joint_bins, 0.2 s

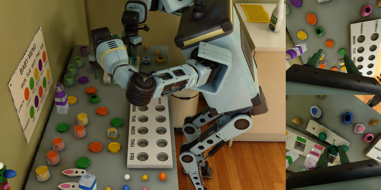R joints 123 17 -84 104 96 -96 36, 438 -20 132, 0 0 -100, -77 64 0, 30. L joints 130 54 -85 103 -79 103 -50, 491 287 191, 0 0 -100, -98 20 0, 68. Torso joints 394. Base. Camera 92 1408 1050, 15 -76 -63, -98 -20 0

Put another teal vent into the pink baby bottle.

138 128 133 110 137 120 112 47 125 150 130 128 123 131 107 158 128 128 128 128
